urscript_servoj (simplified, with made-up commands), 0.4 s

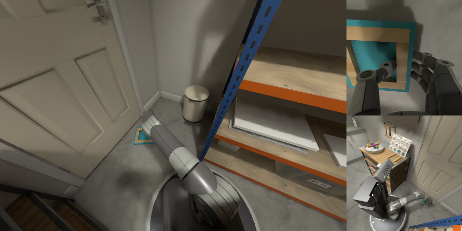R joints -36 85 -24 52 20 55 87, 691 301 80, 1 3 -100, -5 -100 -3, 35, tips 0 -30 175, 30 28 177, 0 28 178, -30 28 178. Torso joints 213. Base. Camera 19 150 1081, 67 -6 -74, -9 -100 0
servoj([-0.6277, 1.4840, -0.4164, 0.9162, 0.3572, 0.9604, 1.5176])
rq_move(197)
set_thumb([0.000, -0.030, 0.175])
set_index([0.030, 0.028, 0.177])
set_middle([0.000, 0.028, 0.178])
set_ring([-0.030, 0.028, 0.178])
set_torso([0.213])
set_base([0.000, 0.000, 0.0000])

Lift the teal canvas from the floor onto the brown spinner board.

servoj([-0.6387, 1.3544, -0.3541, 1.1465, 0.3549, 0.8432, 1.3407])
rq_move(222)
set_thumb([0.000, -0.011, 0.169])
set_index([0.030, 0.018, 0.174])
set_middle([0.000, 0.017, 0.175])
set_ring([-0.030, 0.017, 0.175])
set_base([0.000, 0.000, 0.0003])
